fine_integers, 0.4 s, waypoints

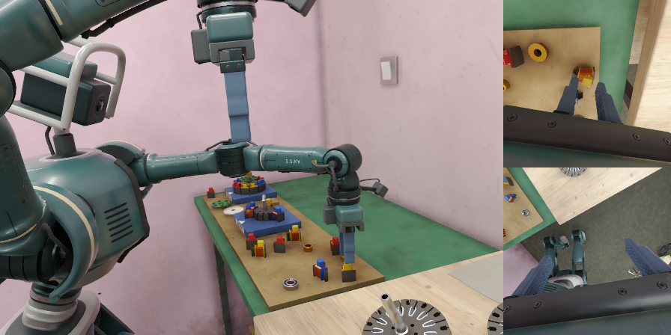R 385 -298 411, 0 0 -100, 0 -100 0, 110. L 584 -9 74, 0 0 -100, -1 -100 0, 27. Base. Camera 389 -768 465, 1 97 -23, 99 -3 -10
38494,-29823,41051,-31410,6,2,11000,58353,-892,7384,-31404,184,-30,2702,0,0,0

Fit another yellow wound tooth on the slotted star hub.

38522,-29840,41039,-31410,7,4,11000,58373,-897,5478,-31401,175,-23,2627,-27,19,1
